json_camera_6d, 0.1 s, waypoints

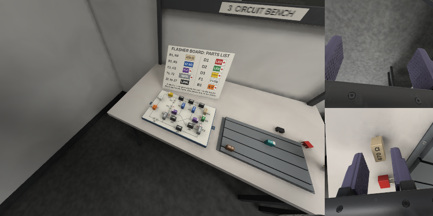R 761 248 452, 0 62 78, -100 3 -2, 34. L -564 131 273, 0 62 79, 43 -71 56, 94. Base. Head -25 52. Camera 560, 0 -62 -79
{"right": {"position": [0.761, 0.248, 0.452], "rotation": [0.032, 0.783, -0.622, -0.999, 0.026, -0.018], "gripper": 0.034}, "left": {"position": [-0.564, 0.131, 0.273], "rotation": [-0.905, -0.337, 0.260, 0.426, -0.712, 0.558], "gripper": 0.094}, "base": [0.000, 0.000, 0.000], "head": [-0.435, 0.906]}

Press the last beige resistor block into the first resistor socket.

{"right": {"position": [0.762, 0.267, 0.479], "rotation": [0.069, 0.785, -0.615, -0.998, 0.056, -0.041], "gripper": 0.028}, "left": {"position": [-0.564, 0.130, 0.274], "rotation": [-0.905, -0.338, 0.260, 0.426, -0.712, 0.558], "gripper": 0.094}, "base": [0.000, 0.000, 0.001], "head": [-0.428, 0.909]}
